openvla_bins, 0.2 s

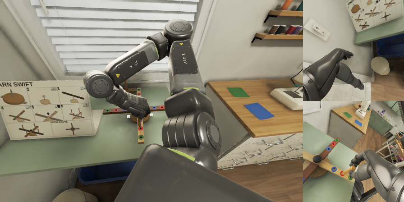R -56 58 475, -4 64 77, 99 -6 9, 11, tips 14 33 124, 24 58 125, 6 61 125, -10 42 56, -22 42 51. L -494 349 103, -3 72 69, 61 56 -56, 96, tips 15 12 123, 21 -106 124, 4 -106 125, -13 -107 122, -28 -104 102. Base. Head -62 43. Camera 1384, 4 -72 -69

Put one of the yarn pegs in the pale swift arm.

129 128 131 120 130 126 0 128 128 128 128 128 128 128 128 128 128 128 128 128 128 128 128 128 128 128 128 128 255 128 128 128 128 128 128 128 128 128 128 128 128 128 128 128 128 128 128 128 128
